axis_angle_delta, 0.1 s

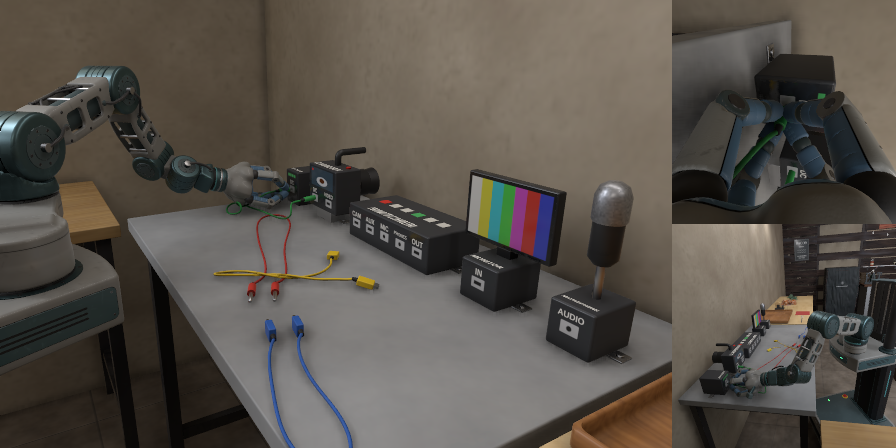R 765 135 43, 87 -44 -25, -16 -71 68, 5, tips 0 -14 155, 12 0 155, 0 10 155, -13 0 155. Base. Camera -237 -788 391, 76 57 -31, 60 -80 0

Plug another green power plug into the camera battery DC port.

position: 0.6 -0.3 0.0; rotation: 0.38 -0.89 -0.24 0.1; gripper: 0.0; thumb: 0.0 2.2 -1.4; index: -3.0 0.0 -2.3; middle: 0.0 -3.0 -2.3; ring: 3.3 0.0 -2.5
base: 0.0 0.0 0.0
